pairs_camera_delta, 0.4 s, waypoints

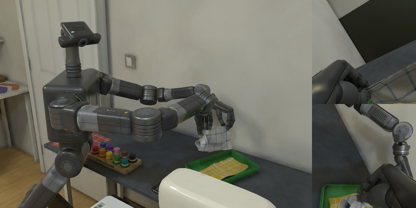R 198 122 1373, 10 92 39, 5 -40 92, 0, tips 15 41 126, 21 53 126, 3 50 127, -13 48 122, -28 49 109. L 345 113 1495, 17 99 2, -82 13 56, 0, tips 15 -38 125, 22 -51 126, 4 -50 126, -13 -47 122, -28 -49 109. Base. Camera 831, 0 -94 -35

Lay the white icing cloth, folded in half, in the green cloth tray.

R: position x=+21 y=+41 z=+9 rotation rx=-2.3 ry=-17.2 rz=-4.9 grip=+1 thumb thumb_x=+0 thumb_y=+14 thumb_z=-4 index index_x=-1 index_y=-10 index_z=-4 middle middle_x=+1 middle_y=-6 middle_z=-3 ring ring_x=+0 ring_y=-1 ring_z=+0 little little_x=+0 little_y=+0 little_z=+0 | L: position x=+44 y=+20 z=-14 rotation rx=+16.6 ry=+19.0 rz=-11.4 grip=+1 thumb thumb_x=+1 thumb_y=-12 thumb_z=-4 index index_x=-1 index_y=+8 index_z=-2 middle middle_x=+0 middle_y=+3 middle_z=-2 ring ring_x=+0 ring_y=+0 ring_z=+0 little little_x=+0 little_y=+0 little_z=+0
